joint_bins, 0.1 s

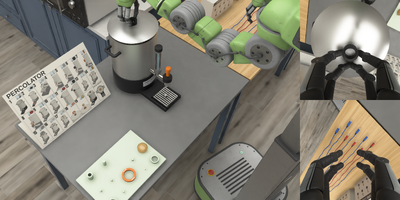R joints 14 -11 67 56 121 146 52, 495 -298 210, 0 0 -100, 57 82 0, 34, tips 19 -25 147, 18 25 146, -18 25 146, -18 -25 146. L joints 16 54 39 19 60 -147 -12, 658 363 383, 0 -1 -100, -58 82 -1, 33, tips 18 25 146, 18 -24 146, -18 -4 146, -18 6 145. Torso joints 824. Base. Camera -290 873 1256, 49 -33 -81, -54 -84 1

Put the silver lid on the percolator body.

128 128 128 128 128 128 128 69 128 128 128 128 128 128 128 128 128 128 128 128 128 127 127 131 128 128 128 36 128 128 128 128 128 128 128 128 128 128 128 128 128 128 128 128
